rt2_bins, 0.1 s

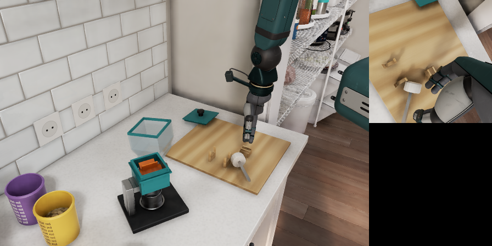R 431 131 112, -45 38 -81, 64 -49 -59, 43, tips 15 18 124, 21 76 125, 4 76 125. Base. Camera -183 580 613, 79 -33 -52, -38 -92 0

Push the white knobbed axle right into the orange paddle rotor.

0 129 125 126 127 132 104 129 128 128 128 128 128 128 128 128 128 128 128 128
